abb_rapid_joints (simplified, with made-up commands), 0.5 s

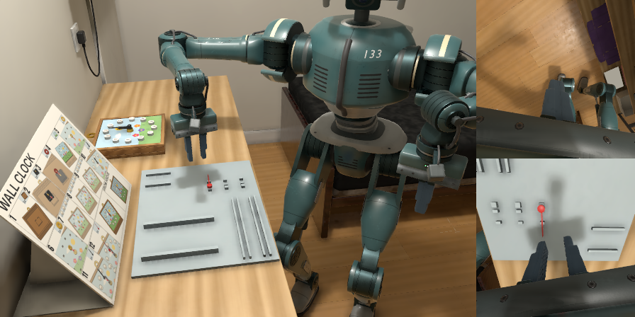R joints 94 71 -93 119 -89 91 -3, 386 -308 98, -1 -1 -100, 77 -63 0, 26. L joints 96 59 -86 111 96 -98 -132, 421 260 148, -1 0 -100, -8 -100 0, 0. Torso joints 321. Base. Camera 1197 288 690, -74 -43 -52, -48 87 -3
T_ROB_R: MoveAbsJ [93.9,70.6,-92.6,118.5,-88.5,91.0,-2.8], v10, fine, tool0;
T_ROB_R: g_MoveTo 25.9;
T_ROB_L: MoveAbsJ [95.6,58.9,-85.7,111.0,96.4,-97.6,-132.0], v10, fine, tool0;
T_ROB_L: g_MoveTo 0.0;
Set_torso [321.0];
Set_base [0.0,0.0,0.0];

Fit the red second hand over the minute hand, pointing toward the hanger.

T_ROB_R: MoveAbsJ [90.1,61.9,-95.9,116.4,-92.5,85.3,17.6], v150, fine, tool0;
T_ROB_L: MoveAbsJ [95.7,58.9,-85.7,110.9,96.5,-97.7,-132.0], v10, fine, tool0;
